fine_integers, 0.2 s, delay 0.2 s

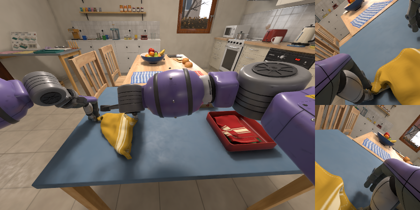R 631 70 22, 25 1 -97, 97 0 25, 44, tips 16 17 124, 21 76 126, 4 76 125, -12 77 122. L 610 252 16, 1 0 -100, -100 8 -1, 0, tips 13 -40 125, 20 -52 126, 5 -47 126, -12 -47 122. Base. Camera 234 -4 338, 82 -4 -57, -5 -100 0
63140,6950,2247,20856,20972,2666,4381,1583,1742,12440,2123,7641,12552,402,7605,12516,-1241,7707,12170,61009,25231,1556,-21276,23058,-80,0,1306,-4033,12505,2009,-5231,12616,452,-4674,12552,-1219,-4686,12183,0,0,0

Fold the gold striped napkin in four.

63335,6368,2040,20820,20959,2640,4564,1362,1554,12445,2120,7696,12552,396,7659,12523,-1244,7688,12167,61056,25255,1480,-21278,23057,-64,0,1700,-6050,11771,1951,-3925,12106,482,-4176,12290,-1218,-4755,12181,-9,-2,0
